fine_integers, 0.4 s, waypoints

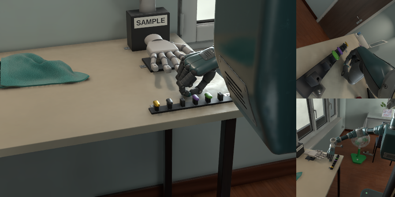R 567 30 3, 10 41 -91, -41 85 34, 0, tips 17 37 106, 19 56 108, 6 44 72, -10 40 64, -22 40 58. Base. Camera -444 301 534, 88 -15 -46, -17 -98 -2
56658,2972,319,-5853,28446,5774,0,1747,3683,10557,1910,5627,10795,596,4355,7190,-965,4021,6436,-2153,3951,5793,0,0,0

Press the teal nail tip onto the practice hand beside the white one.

56766,2925,334,-5798,28304,5807,0,1747,3683,10657,1813,5763,10794,596,4355,7390,-965,4021,6536,-2148,3953,5870,-1,-1,-2
